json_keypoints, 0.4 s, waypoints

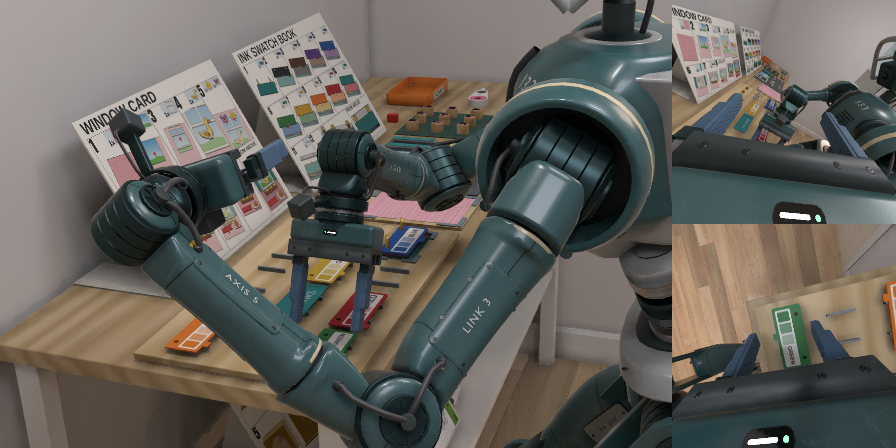R 341 193 73, 0 43 -90, 100 1 1, 72. L 390 317 311, 8 -99 -7, -94 -10 33, 110. Base. Camera -123 1216 652, 37 -85 -37, -92 -38 -5
{"right": {"points": [340.4, 141.4, 181.5, 294.6, 192.1, 72.6, 386.8, 193.1, 73.3]}, "left": {"points": [381.0, 436.3, 319.7, 329.3, 310.6, 332.5, 451.3, 323.3, 289.5]}, "base": [0.0, 0.0, 0.000]}

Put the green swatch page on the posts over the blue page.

{"right": {"points": [344.1, 141.1, 142.2, 298.2, 192.3, 33.6, 390.4, 193.6, 34.4]}, "left": {"points": [380.9, 436.1, 319.7, 329.2, 310.4, 332.4, 451.2, 323.1, 289.4]}}
